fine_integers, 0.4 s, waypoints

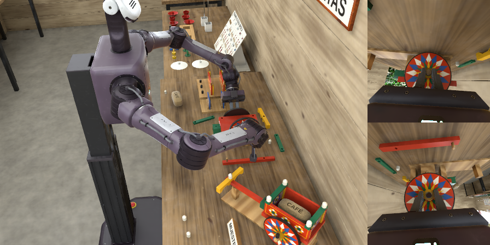R 532 -62 164, -1 81 -59, -100 -1 0, 27. L 530 181 83, 0 -81 -59, 100 0 0, 15. Base. Camera 252 -1208 1153, 1 79 -62, 100 -6 -5
53193,-6170,16388,-16670,16421,8490,2709,53008,18130,8275,16558,16586,-8478,1452,0,0,0

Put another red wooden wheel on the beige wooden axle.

53108,-6417,8499,-16606,16510,8430,0,53033,18131,8272,16536,16600,-8469,0,4,-1,-4
